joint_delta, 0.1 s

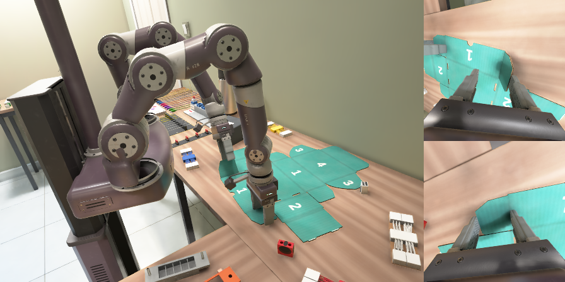R joints 0 36 32 107 30 6 -38, 376 -177 893, 1 5 -100, -13 99 5, 62. L joints -2 -8 80 87 58 29 -44, 343 86 956, 6 -42 -91, -11 90 -42, 62. Torso joints 801. Base. Camera 172 -792 1461, 12 89 -44, 97 -20 -13

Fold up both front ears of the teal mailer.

R505485546459539522459498 L476519509479591524440498 T502 B500500500
